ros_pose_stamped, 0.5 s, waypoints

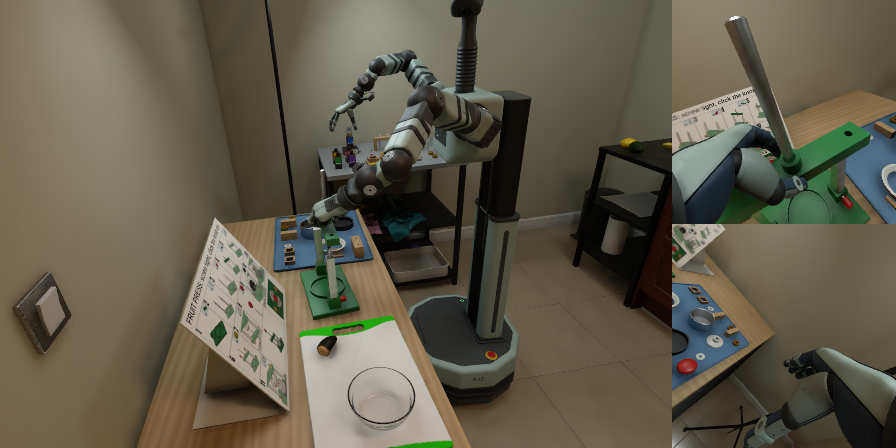R 465 -232 1158, 6 10 -99, 98 17 8, 81, tips 13 -10 103, 18 89 104, 3 90 105, -11 90 102. L 563 449 1071, 9 -54 -84, -99 -16 0, 26, tips 13 -18 104, 19 -56 105, 8 -57 105, -8 -36 47. Base. Camera 542 1376 1529, -1 -89 -45, -100 4 -7
right_pose: {position: {x: 0.4646, y: -0.2321, z: 1.1576}, orientation: {x: -0.642, y: -0.764, z: -0.058, w: 0.010}}
right_gripper: {position: 0.0806}
right_thumb: {thumb_x: 0.0125, thumb_y: -0.0104, thumb_z: 0.1033}
right_index: {index_x: 0.0177, index_y: 0.0890, index_z: 0.1043}
right_middle: {middle_x: 0.0033, middle_y: 0.0896, middle_z: 0.1053}
right_ring: {ring_x: -0.0105, ring_y: 0.0899, ring_z: 0.1022}
left_pose: {position: {x: 0.5633, y: 0.4487, z: 1.0714}, orientation: {x: 0.731, y: -0.620, z: 0.219, w: 0.183}}
left_gripper: {position: 0.0256}
left_thumb: {thumb_x: 0.0129, thumb_y: -0.0182, thumb_z: 0.1045}
left_index: {index_x: 0.0193, index_y: -0.0564, index_z: 0.1050}
left_middle: {middle_x: 0.0076, middle_y: -0.0565, middle_z: 0.1051}
left_ring: {ring_x: -0.0084, ring_y: -0.0358, ring_z: 0.0472}
base: {forward: 0.0000, left: 0.0000, turn_left: 0.000}

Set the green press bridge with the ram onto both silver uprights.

right_pose: {position: {x: 0.4644, y: -0.2324, z: 1.1576}, orientation: {x: -0.642, y: -0.764, z: -0.059, w: 0.011}}
left_pose: {position: {x: 0.5763, y: 0.4516, z: 1.0712}, orientation: {x: 0.750, y: -0.602, z: 0.206, w: 0.182}}
left_gripper: {position: 0.0111}
left_thumb: {thumb_x: 0.0199, thumb_y: -0.0572, thumb_z: 0.0865}
left_index: {index_x: 0.0172, index_y: -0.0375, index_z: 0.0979}
left_middle: {middle_x: 0.0047, middle_y: -0.0378, middle_z: 0.0962}
left_ring: {ring_x: -0.0083, ring_y: -0.0351, ring_z: 0.0479}
base: {forward: -0.0001, left: 0.0000, turn_left: 0.000}
